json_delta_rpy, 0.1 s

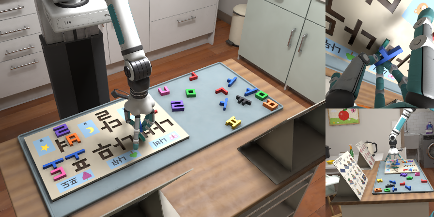R 619 63 873, 0 1 -100, 25 97 1, 10, tips 0 -11 147, 104 -34 136, 8 12 146, -8 11 147, -106 -34 135. Base. Camera 1432 -268 1698, -68 35 -65, 45 89 1

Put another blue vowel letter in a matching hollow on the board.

{"arm": {"position": {"x": 5.5, "y": -19.9, "z": -4.1}, "rotation": {"roll": -0.1, "pitch": 0.0, "yaw": 5.0}, "grip": 0.00}}
